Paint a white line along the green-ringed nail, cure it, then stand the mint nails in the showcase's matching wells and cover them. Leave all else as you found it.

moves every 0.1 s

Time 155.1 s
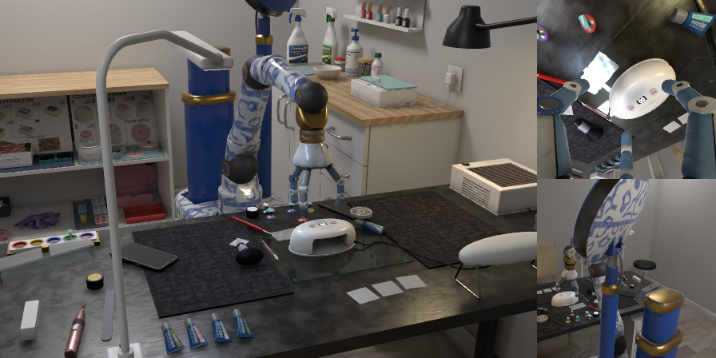C521 R525641588503599485563487423108t500435647i553531647m448530647e494579673

R494498508498494500500t500507500i490495500m510494500
R497499503499497500500t500508500i490494500m510494500
Rt500508500i490494500m510494500
R500500500t500508500i490494500m510494500
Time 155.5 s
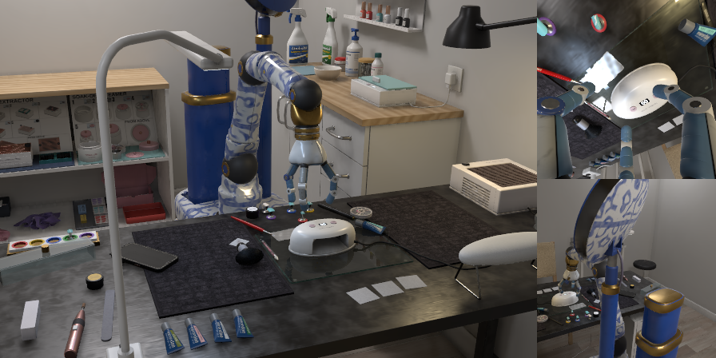C521 R524640590504598483567485428084t500444647i541524647m459523647e492577677

Rt500508500i490494500m511494500
Rt500509500i490494500m511494500
Rt500510500i489493500m511494500 B499498500
Rt500512500i489493500m511494500 B496492500
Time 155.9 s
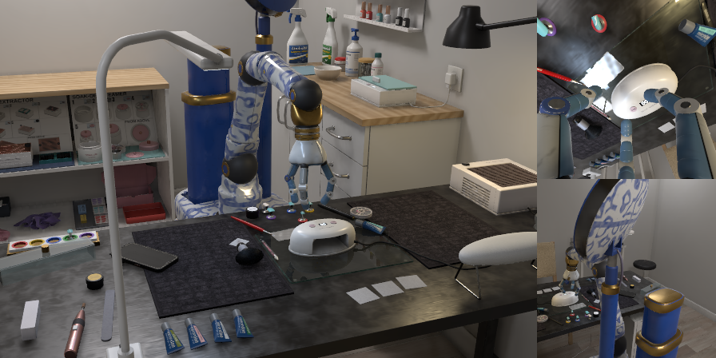C521 R523641591504598483567485427059t500454647i530517647m471517647e491577677

Rt500513500i489493500m510494500 B492485500
Rt500513499i495497499m505497499 B488479500
Rt500514499i495497499m504498499 B485474500
Rt500505499m502499499 B482469500
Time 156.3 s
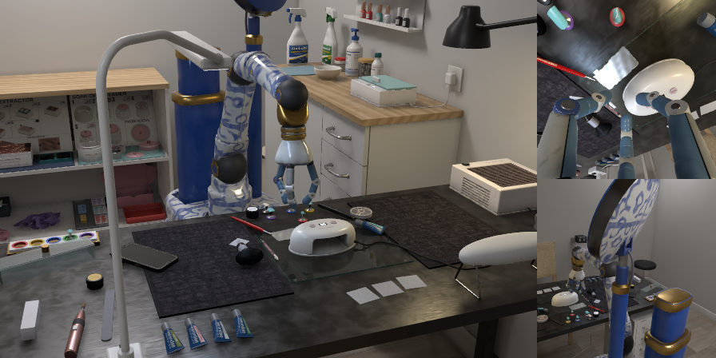C521 R514640591504598483567485427035t500470647i521512646m480512646e482577677

Rt500503498i492496497m508495497 B479464500
Rt500503500i499500500m501499500 B477460500
B475457500
Rt500502501 B473454499
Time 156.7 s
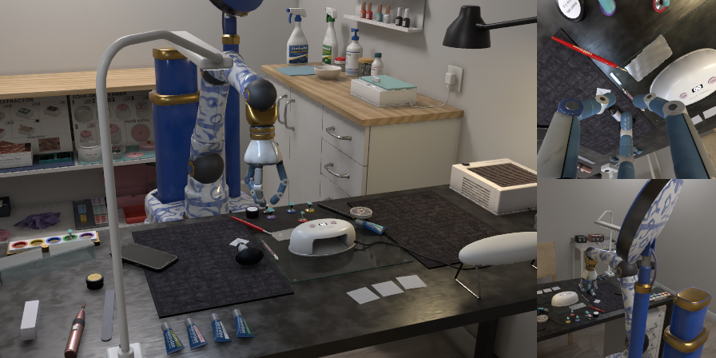C521 R494641591504598483567485427026t500475646i517510646m483510646e462577677

Rt500501501 B473452499
Rt500504499i494496498m506497498 B473451500
Rt500501500i500500501m499501500 B472452500
Rt500503499i497498499m502499499 B472453500
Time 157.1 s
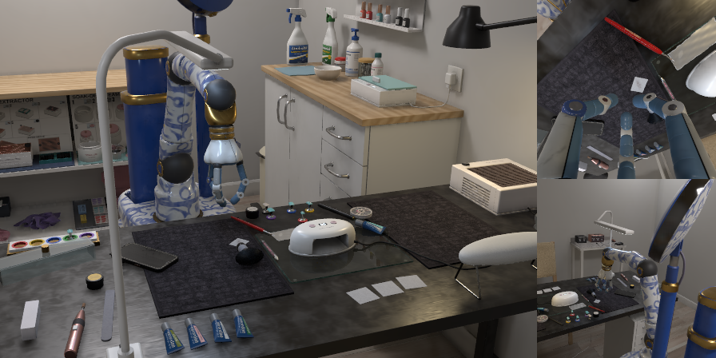C521 R470641591504598483567485427022t500478646i516509645m485509645e438577678

Rt500500501i503502501m497502501 B474454500
Rm498501501 B476457500
B477460499
B480465499
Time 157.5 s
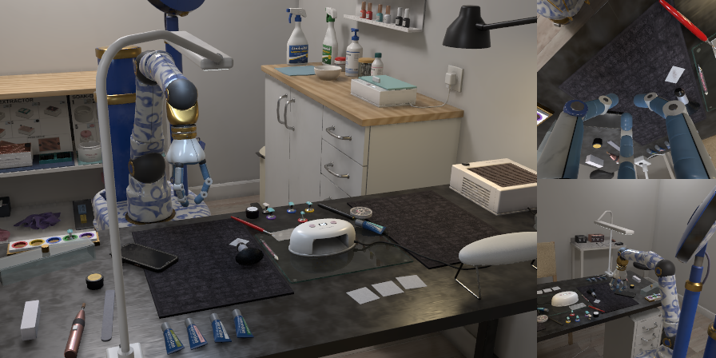C521 R448640592504598483567485427026t500478647i518510646m482510646e417577678

B483470500
B486475500
B488480500
B492486500
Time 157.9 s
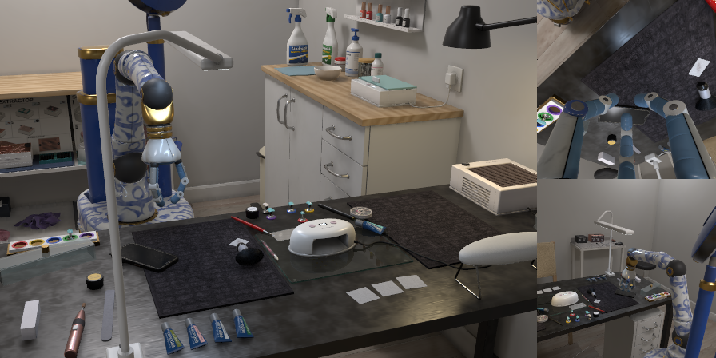C521 R435640592504598483567485427026t500478647i518511646m482511646e404577678

B496493500
hold
hold
hold
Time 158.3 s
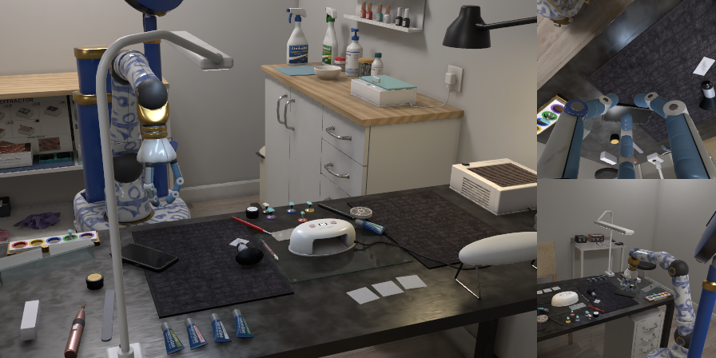C521 R433640592504598483567485427026t500478647i518511646m482511646e402577678

R501500500
R505500503499498500500
R512500506498495500500
R522501512496490500500
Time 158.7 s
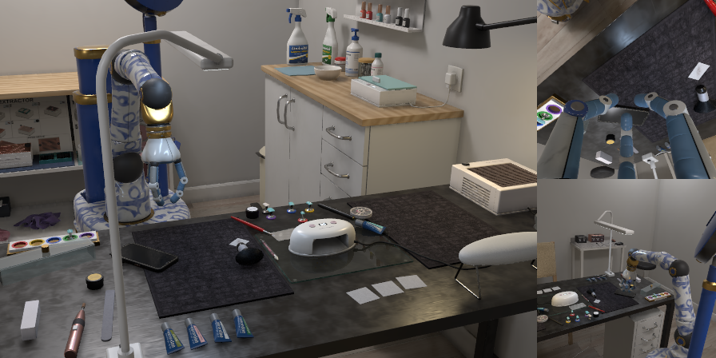C521 R437641594505598481571483431026t500478647i518511646m482511646e402577679

R533502517494485500500
R540501521493482500500
R544502522492480499500
R546502523492479499500
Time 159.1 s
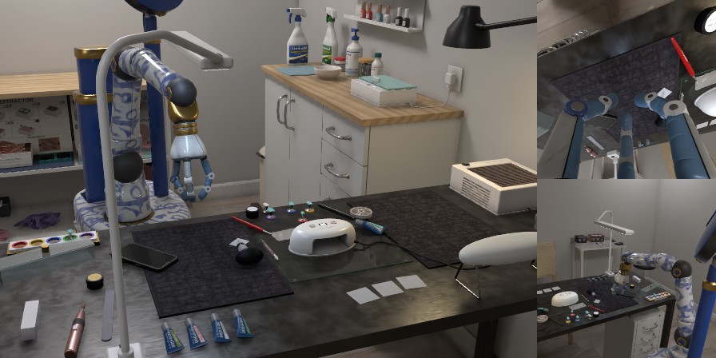C521 R455642602511595472586477455027t500478647i518511646m482511646e402576685

R546502523492479499500
R546502523492480499500
R545502523492480499500
R545503523492479499500
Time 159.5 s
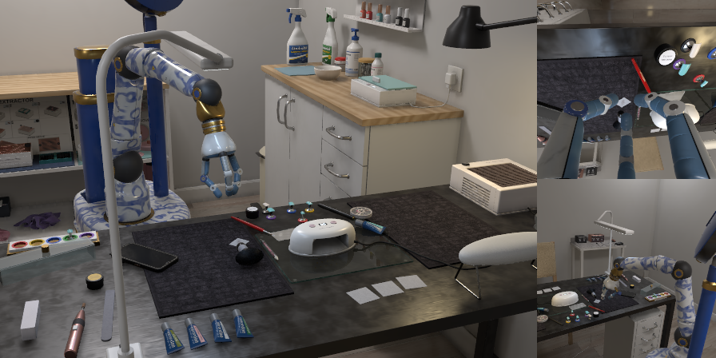C521 R475643611521592466596474487027t500478647i518511646m482511646e403576687

R545503523492479499500
R546502522491479499500
R545503521492480499500
R538510518493483499500
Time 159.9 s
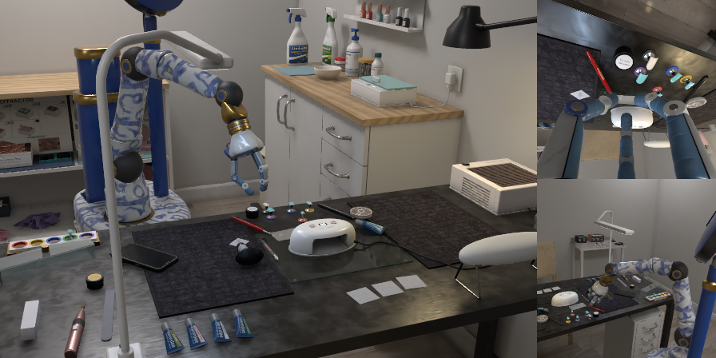C521 R495644620532587463595474519027t500478647i518511646m482511646e408576687

R530517514495487499500
R517518507497492500500
R506515502
R501508500
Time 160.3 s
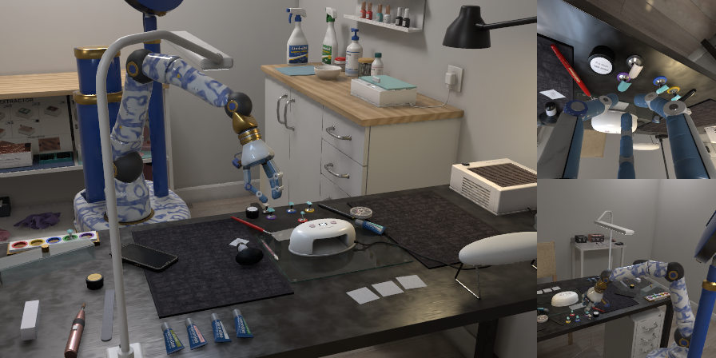C521 R502651623535586463592475529027t500478647i518511646m482511646e412578686

hold
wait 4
R499500500
hold
R499500499
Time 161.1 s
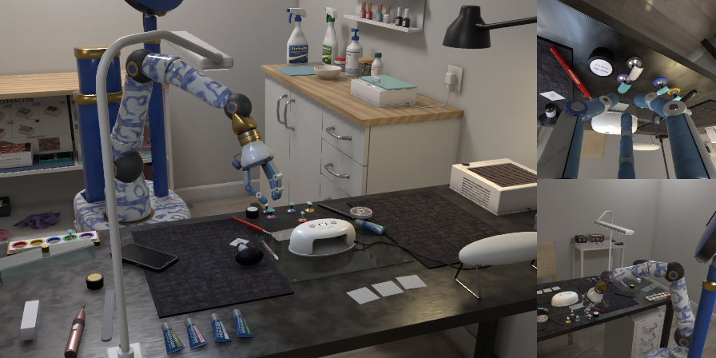C521 R502651623535586463592475529027t500478647i518511646m482511646e412578686

hold
hold
hold
R499505499500501500500
R499511497500502500500
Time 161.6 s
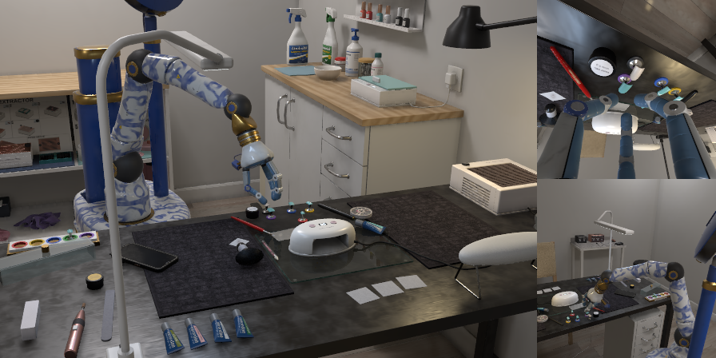C521 R502651623535586463592475529027t500478647i518511646m482511646e412578685

R500516495
R502518494500501500500
R503516493
R504511495
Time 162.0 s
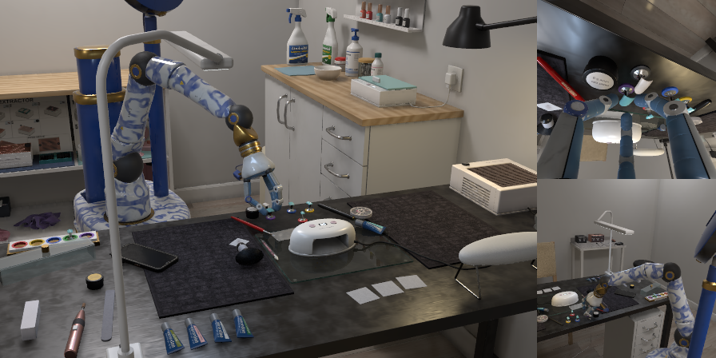C521 R502659620534586462593475527027t500478647i518511646m482511646e415579683

R502506497
hold
hold
Rt500504499i498499500m502499500
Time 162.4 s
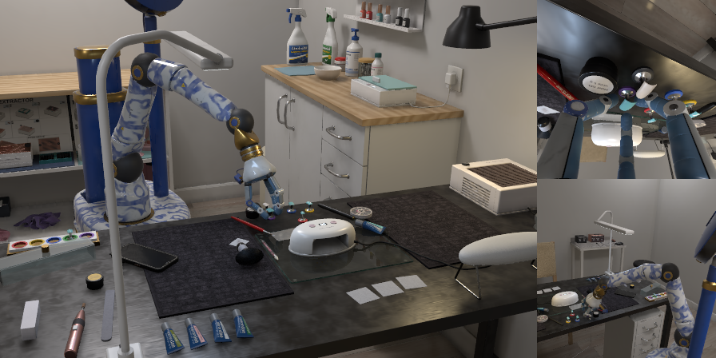C521 R503661619534586462593475527027t500478647i518511646m482511646e416580682

Rt500506499i493496500m507496500
Rt500506500i491495500m508495500
Rt500504500i496497500m504498500
Rt500504500i496497500m504498500
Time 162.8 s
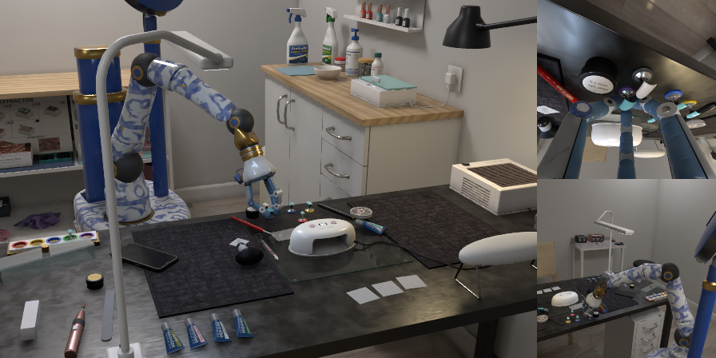C521 R503661619534586462593475527012t500485647i512507647m488507647e416580682

Rt500501500i499499500m501499500
Rt500503499i495497498m505497498
Rt500503499m505497498
R500499500
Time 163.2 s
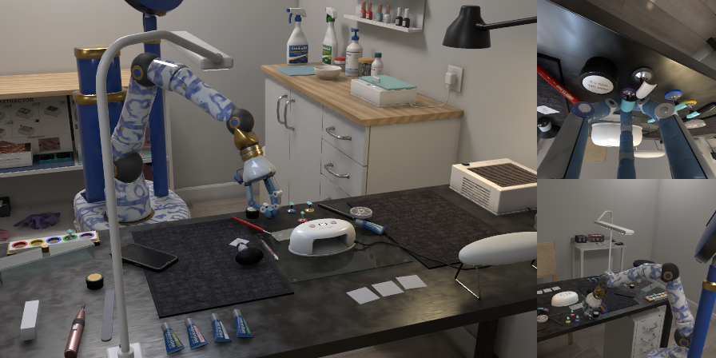C521 R503661619534586462593475527004t500488646i508505645m492504645e416580682

R500496500i497498499
R500491500t500502499
R500485500
R500482500
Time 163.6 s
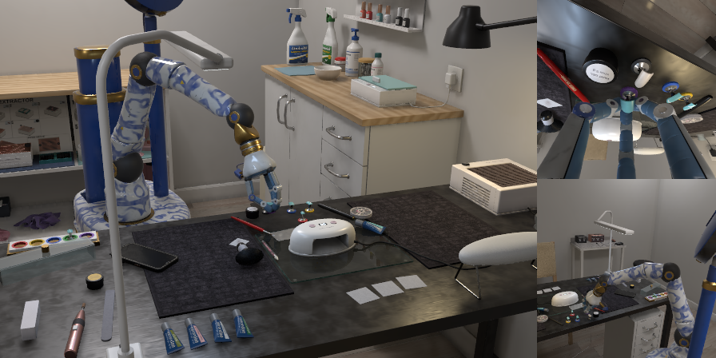C521 R503656619535586462593474527002t500489645i507504645m493504645e415579683

R500484500i498499499
R500489500
R500494500
hold
